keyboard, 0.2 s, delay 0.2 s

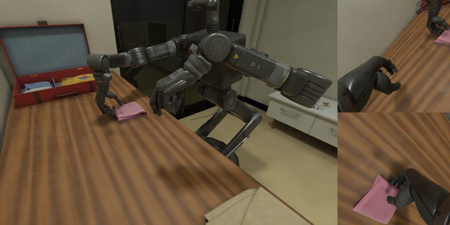R -248 422 760, 52 79 32, -67 61 -42, 37, tips 15 20 125, 21 73 125, 4 72 126, -13 72 121, -28 72 110. L -6 279 490, -10 99 -2, 97 10 20, 30, tips 15 -24 125, 24 -69 125, 6 -69 125, -10 -40 66, -21 -39 59. Base. Camera 471, 0 51 86, 100 0 0

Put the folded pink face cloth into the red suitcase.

R> a10 r6 s7 k1 j2 x1
